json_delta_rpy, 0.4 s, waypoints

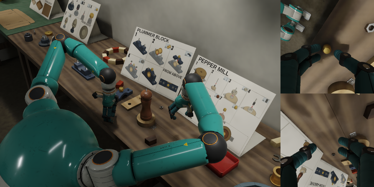R 559 -110 118, 16 32 -93, -88 47 0, 44, tips 0 -31 146, 12 30 147, -12 30 147. L 368 158 34, 0 1 -100, 85 53 1, 26, tips 0 22 146, 12 -21 147, -12 -21 147. Base. Camera -212 -753 930, 52 63 -58, 76 -65 -1

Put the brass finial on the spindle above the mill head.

{"right": {"position": {"x": -0.1, "y": 0.8, "z": 0.3}, "rotation": {"roll": -0.7, "pitch": 0.4, "yaw": 0.0}, "thumb": {"thumb_x": 0.0, "thumb_y": -0.1, "thumb_z": 0.0}, "index": {"index_x": 0.0, "index_y": 0.1, "index_z": -0.1}, "middle": {"middle_x": 0.0, "middle_y": 0.1, "middle_z": -0.1}}, "left": {"position": {"x": 0.6, "y": -0.1, "z": -15.0}, "rotation": {"roll": -0.3, "pitch": 0.0, "yaw": -0.4}, "grip": 0.10, "thumb": {"thumb_x": 0.0, "thumb_y": -8.1, "thumb_z": 0.0}, "index": {"index_x": 0.0, "index_y": 6.6, "index_z": 0.0}, "middle": {"middle_x": 0.0, "middle_y": 8.0, "middle_z": 0.1}}, "base": {"forward": -0.5, "left": 0.3, "turn_left": 0.0}}
